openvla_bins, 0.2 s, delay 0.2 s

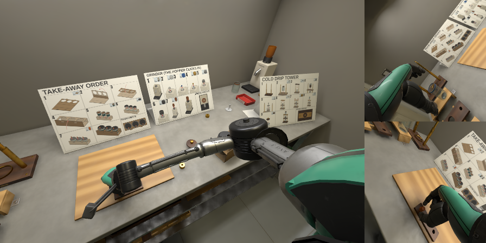R -234 254 525, -3 76 64, -82 -39 42, 10, tips 15 29 124, 16 65 125, 6 43 74, -10 40 65, -22 39 60. L -545 188 260, -27 41 87, 4 91 -42, 96, tips 15 10 124, 21 -104 125, 4 -104 125, -12 -105 122, -28 -102 104. Base. Head -26 36. Camera 574, 4 -77 -64

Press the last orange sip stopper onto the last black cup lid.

128 128 128 128 128 128 4 128 130 128 128 125 128 128 128 128 128 128 128 128 128 128 128 128 128 128 128 128 255 128 128 128 128 128 128 128 128 128 128 128 128 128 128 128 128 128 128 128 128
